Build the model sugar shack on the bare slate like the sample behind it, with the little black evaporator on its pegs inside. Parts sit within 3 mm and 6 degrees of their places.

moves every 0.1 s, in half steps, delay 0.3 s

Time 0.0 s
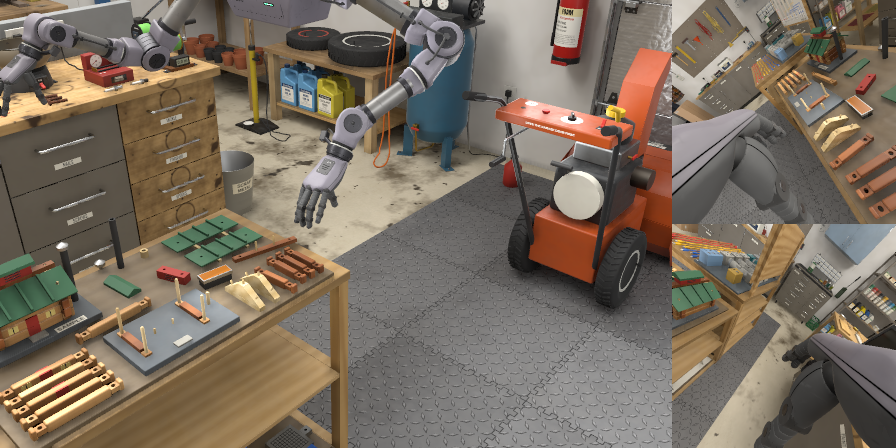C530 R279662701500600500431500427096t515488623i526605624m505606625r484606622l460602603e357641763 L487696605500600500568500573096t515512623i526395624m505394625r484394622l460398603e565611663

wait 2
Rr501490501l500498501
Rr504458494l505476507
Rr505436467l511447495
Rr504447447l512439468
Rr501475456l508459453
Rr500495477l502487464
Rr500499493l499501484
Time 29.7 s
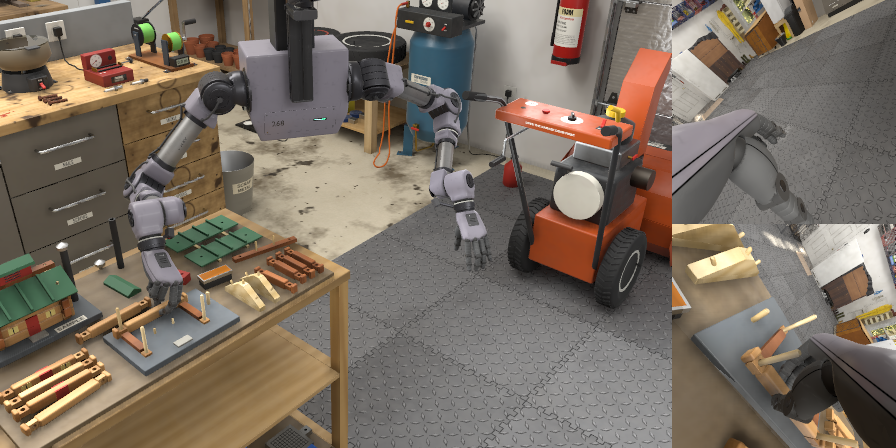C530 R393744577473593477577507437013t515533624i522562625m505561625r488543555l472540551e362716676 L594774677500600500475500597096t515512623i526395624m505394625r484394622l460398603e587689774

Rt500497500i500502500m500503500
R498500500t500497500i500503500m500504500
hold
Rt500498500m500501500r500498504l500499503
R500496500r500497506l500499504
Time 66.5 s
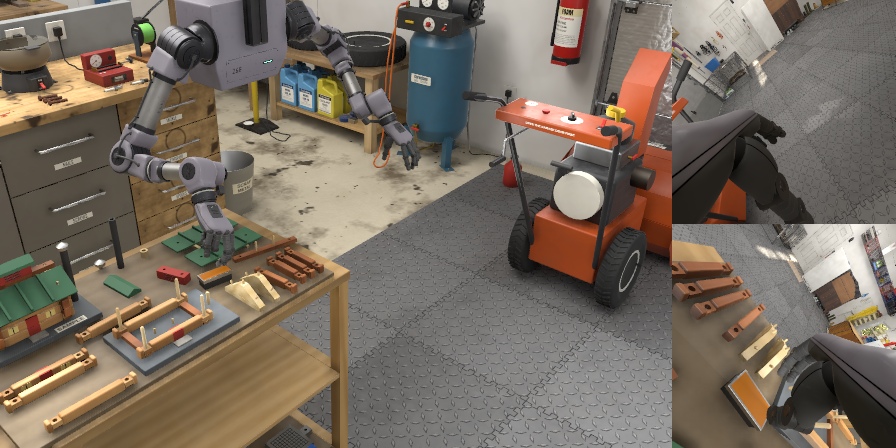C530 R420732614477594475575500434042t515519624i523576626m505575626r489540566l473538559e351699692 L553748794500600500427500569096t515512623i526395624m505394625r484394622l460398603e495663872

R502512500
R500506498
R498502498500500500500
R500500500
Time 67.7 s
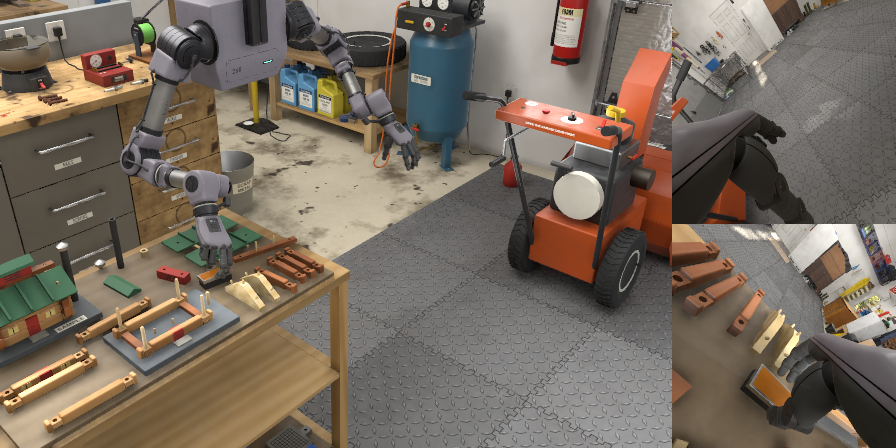C530 R419744616479597484561500421042t515519624i523576626m505575626r489540566l473538559e356703699 L552748794500600500427500569096t515512623i526395624m505394625r484394622l460398603e495663872

hold
R500500500t500504500i500496500m500496500
Rt500506500i499494500m500494500
hold
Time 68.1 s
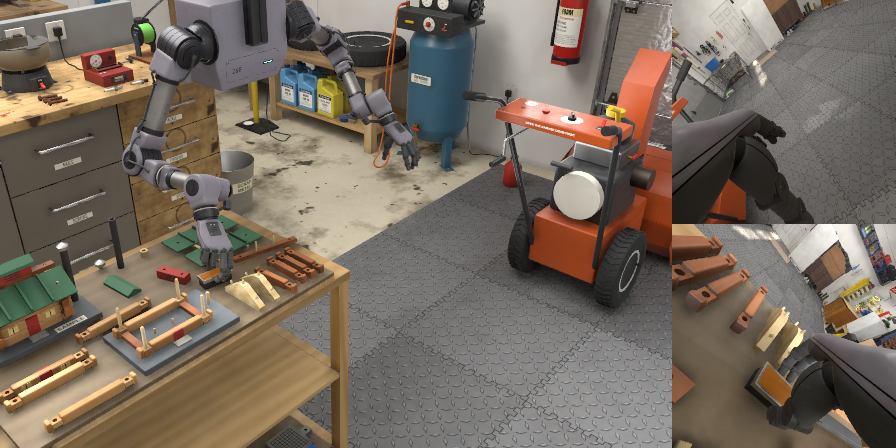C530 R419746616479597484561500421042t515519624i523576626m505575626r489540566l473538559e357704700 L553748794500600500427500569096t515512623i526395624m505394625r484394622l460398603e495663872

Rt500505500i499494500m500495500
Rt501507499i500496499m500496499
Rt502522494i499490497m500490496r500501498l500500498
Rt504534488i499485495m500485493r500500497
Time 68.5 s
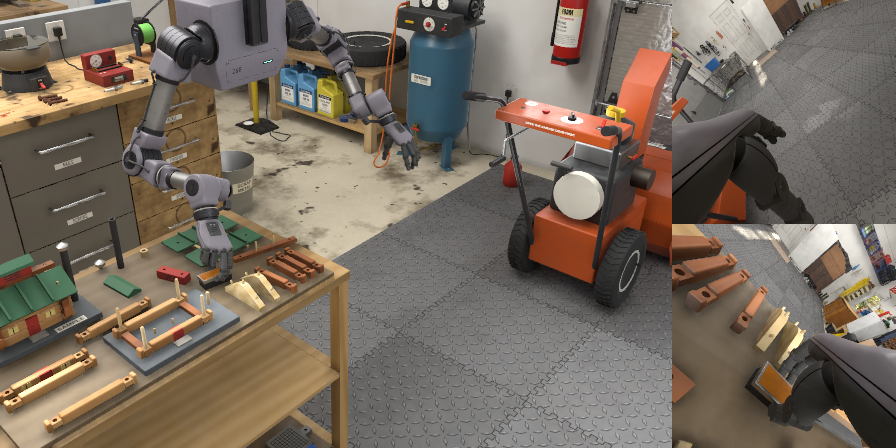C530 R419746616479597484561500421034t515522625i523571626m505571626r489540566l473538559e357704700 L553748794500600500427500569096t515512623i526395624m505394625r484394622l460398603e495663872

Rt503530490i499486496m500487495l500500497
R500492498t504536486i499482495m500483493r500500497
R502476494t504537484i498481494m500482492r500500497l500500498
R503458482t505538484l500500498
R505444464r500500497l500500498
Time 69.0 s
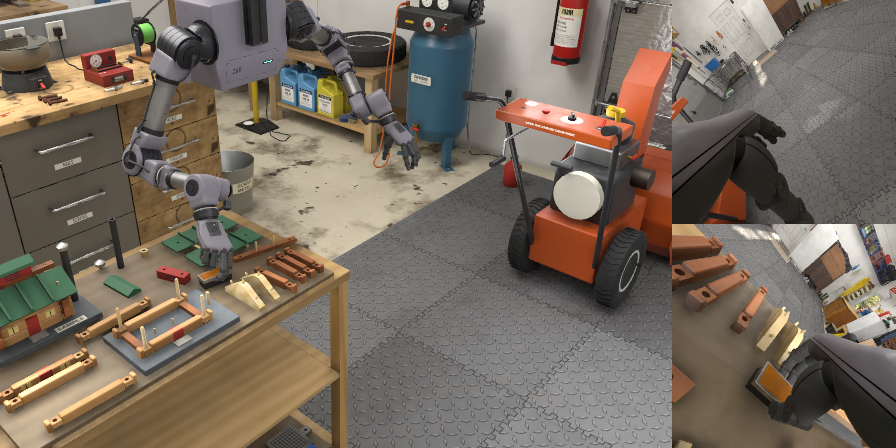C530 R419746616479597484561500421030t515524624i522570625m505569625r489540563l473538557e357704700 L553748794500600500427500569096t515512623i526395624m505394625r484394622l460398603e495663872

R504436446
R504432430r500501497l500501498
R500438422500496500500
R491444416500492500500
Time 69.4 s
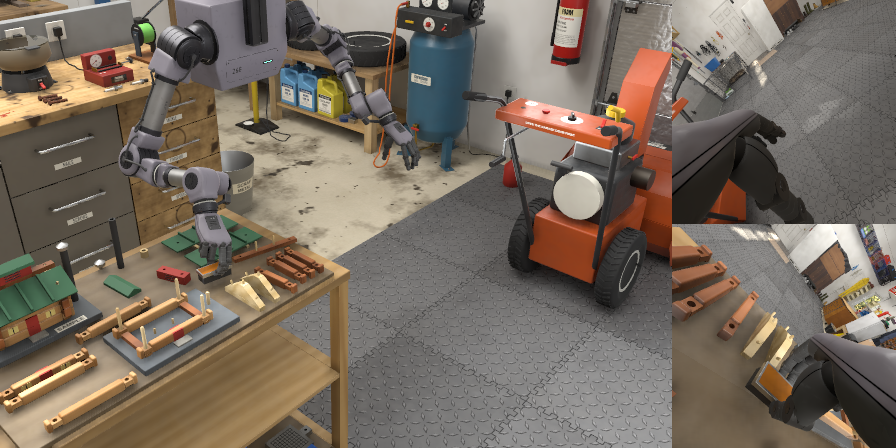C530 R420738612479597484561500421030t514525624i523570625m505570625r489540560l473538555e356702694 L553748794500600500427500569096t515512623i526395624m505394625r484394622l460398603e495663872

R477460413500490500500r500501499l500501498
R463480413500488500500
R451502417500486500500
R444518422498488500500r500501499l500501499
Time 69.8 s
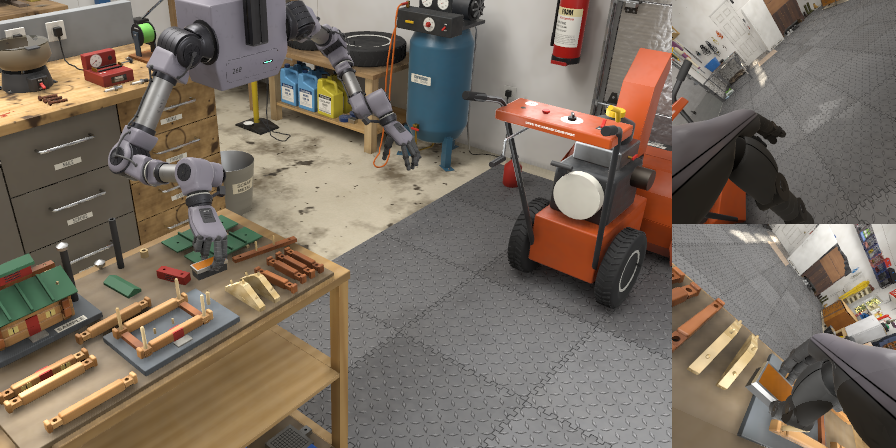C530 R419725596480597484563500423030t514525624i523570625m505570625r488541557l473539553e354693676 L553748794500600500427500569096t515512623i526395624m505394625r484394622l460398603e495663872

R444530428498490500500
R448538436498492500500
R454538445
R463534457500498500500
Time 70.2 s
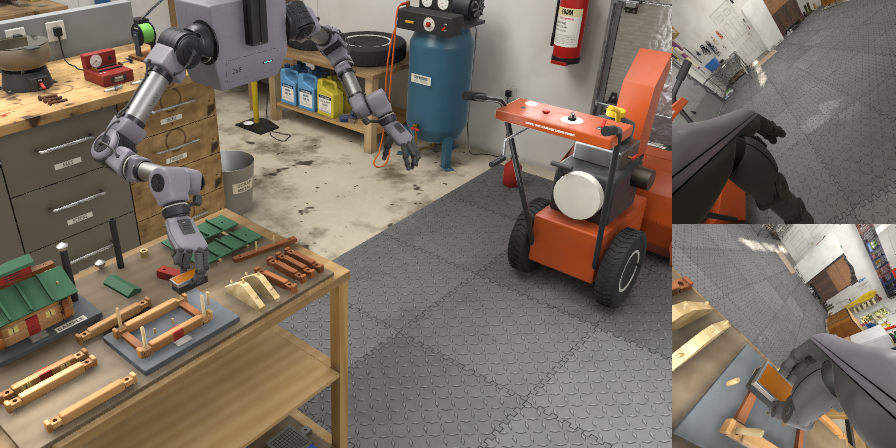C530 R410724578481597482570501429030t514525624i523570625m505570625r488542556l472540551e349681666 L552748794500600500427500569096t515512623i526395624m505394625r484394622l460398603e495663872

R473532467
R483528479
R490522488
R496512496
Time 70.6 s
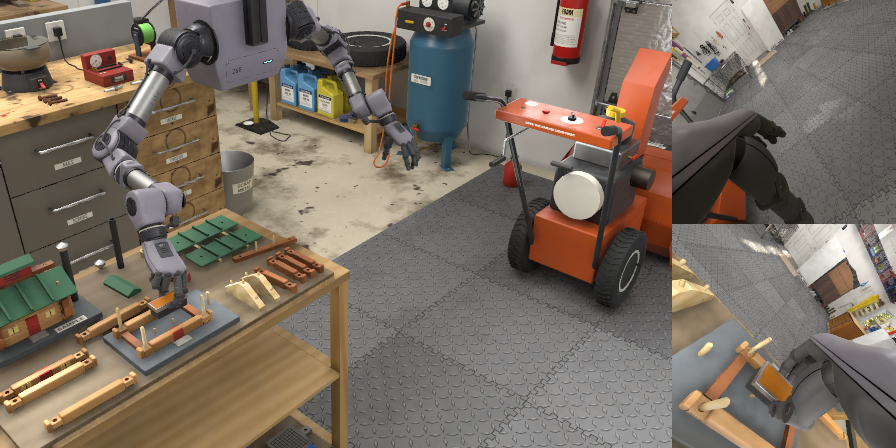C530 R401731567482597481573500431030t514525624i523570625m505570625r488543556l472540551e352680662 L553748794500600500427500569096t515512623i526395624m505394625r484394622l460398603e495663872

hold
hold
hold
R498504502498500498500
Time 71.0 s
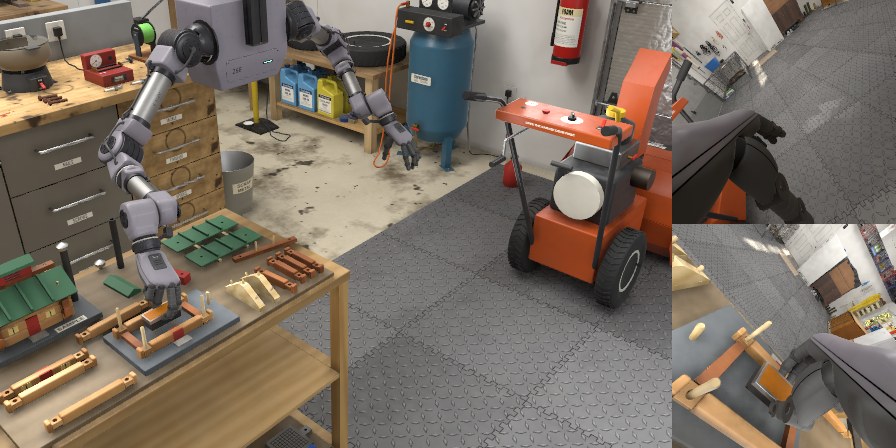C530 R397736563482597482573501432030t514525624i523570625m505570625r488543556l472540551e356682661 L553748794500600500427500569096t515512623i526395624m505394625r484394622l460398603e495663872

R498506502498498496500
R498508502
R500508500500500498500
R500508500
R500508500
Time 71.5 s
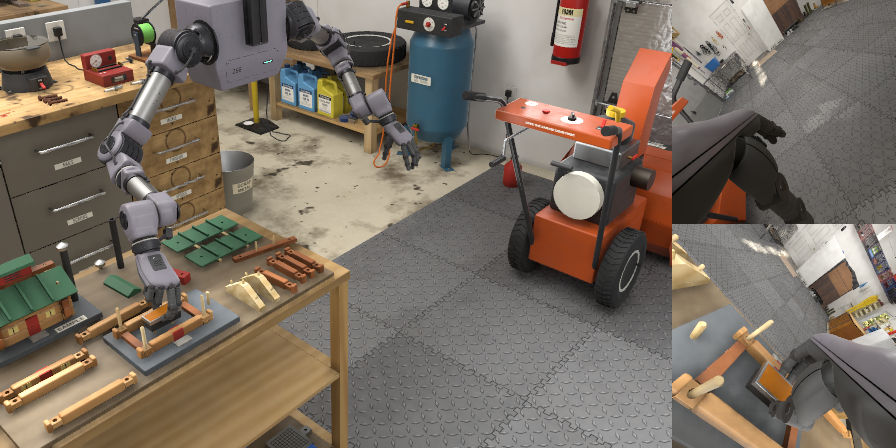C530 R397737563483597480573499432030t514525624i523570625m505570625r488543556l472540551e355682662 L553748794500600500427500569096t515512623i526395624m505394625r484394622l460398603e495663872

R500506500
R502506500
R500510500
R500516500
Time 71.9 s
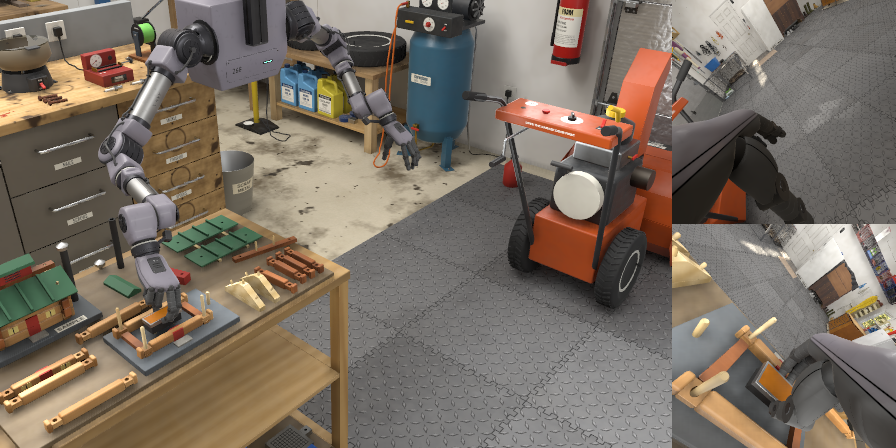C530 R397739563484597480573498432030t514525624i523570625m505570625r488543556l472540551e355682662 L553748794500600500427500569096t515512623i526395624m505394625r484394622l460398603e495663872

R500512500
R500506500
hold
hold
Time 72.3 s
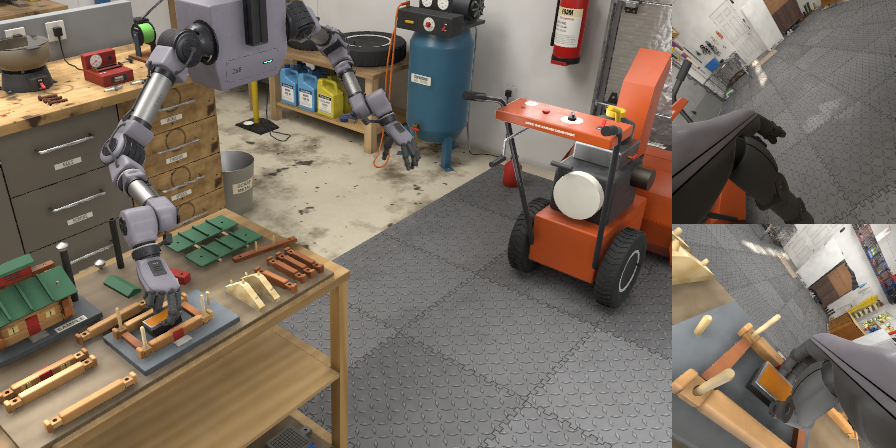C530 R397741563484597481573498432030t514525624i523570625m505570625r488543556l472540551e357683662 L552748794500600500427500569096t515512623i526395624m505394625r484394622l460398603e495663872

hold
Rt502520495i499490498m500490497
Rt501500500i500499500m500499500
Rt500499500i500501500m500501500
hold
Rt500500499i500501500m500501500
Ri500501500
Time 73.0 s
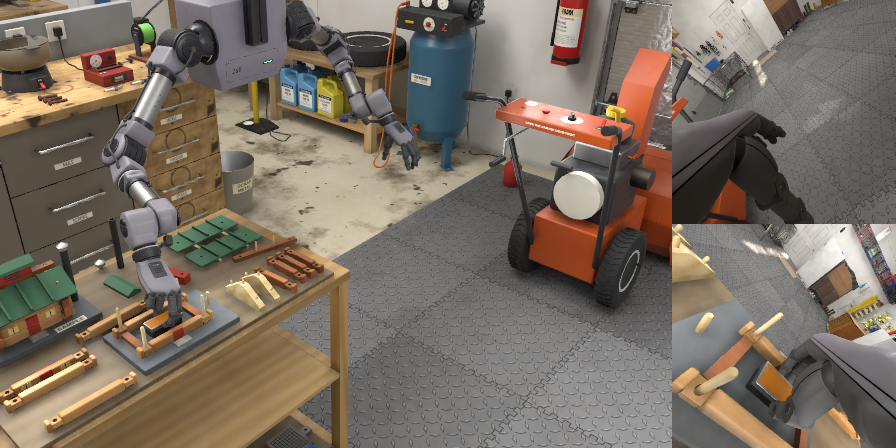C530 R397742563484597480573498432031t514524624i523570626m505570625r488543556l472540551e357684663 L553748794500600500427500569096t515512623i526395624m505394625r484394622l460398603e495663872

Rt500496500i500505500m500504500
Rt500493500i501506499m500507499r500498505l500499504
Rt500494501i500504500m500505500r500497506l501497505
Rt500498500i500501500m500501500r500497507l501498506
